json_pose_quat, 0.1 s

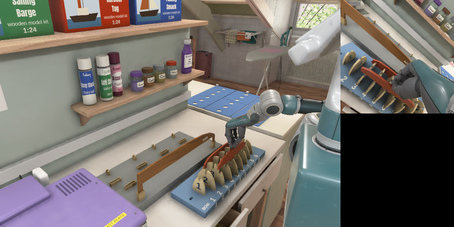R 306 -359 159, 1 3 -100, 99 -15 1, 0, tips 14 42 123, 21 51 126, 4 50 125, -12 51 121, -28 53 109. Base. Camera 146 503 686, 41 -81 -42, -89 -45 0
{"arm": {"position": [0.306, -0.359, 0.159], "rotation": [0.008, -0.758, -0.652, -0.017], "gripper": 0.000, "thumb": [0.014, 0.042, 0.123], "index": [0.021, 0.051, 0.126], "middle": [0.004, 0.050, 0.125], "ring": [-0.012, 0.051, 0.121], "little": [-0.028, 0.053, 0.109]}, "base": [0.000, 0.000, 0.000]}

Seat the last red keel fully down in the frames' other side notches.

{"arm": {"position": [0.305, -0.359, 0.159], "rotation": [0.012, -0.758, -0.652, -0.016], "thumb": [0.015, 0.045, 0.123], "index": [0.022, 0.049, 0.125]}}
